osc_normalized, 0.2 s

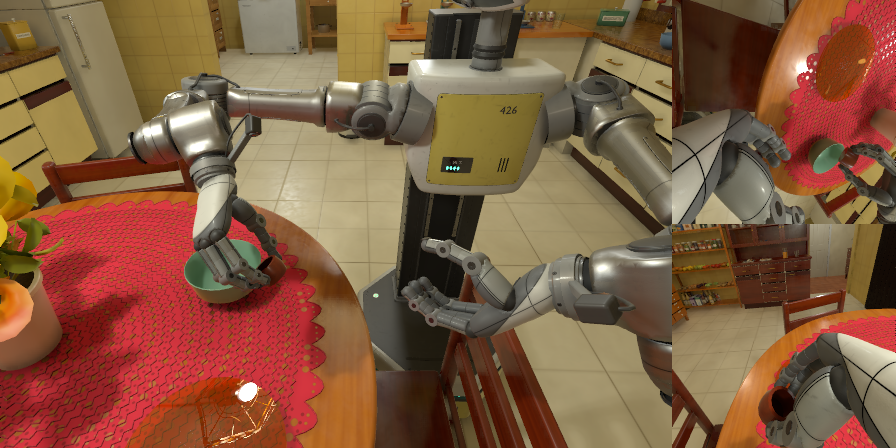R 520 -408 200, 16 60 -78, 96 -28 -2, 34, tips 14 24 134, 25 74 136, 6 74 136, -11 68 131. L 565 -193 241, -62 -78 7, -8 15 99, 55, tips 13 -15 134, 25 -87 136, 6 -87 135, -11 -87 131. Camera 909 -280 564, -80 -5 -59, -5 100 -2

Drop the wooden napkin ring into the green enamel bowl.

[0.001, 0.134, 0.106, 0.161, -0.089, 0.130, 0.64, 0.000, 0.000, 0.000, 0.000, 0.000, 0.000, 0.000, 0.000, 0.000, 0.000, 0.000, 0.000, -0.011, -0.071, -0.003, -0.068, 0.116, 0.045, -0.06, 0.000, 0.000, 0.000, 0.000, 0.000, 0.000, 0.000, 0.000, 0.000, 0.000, 0.000, 0.000]
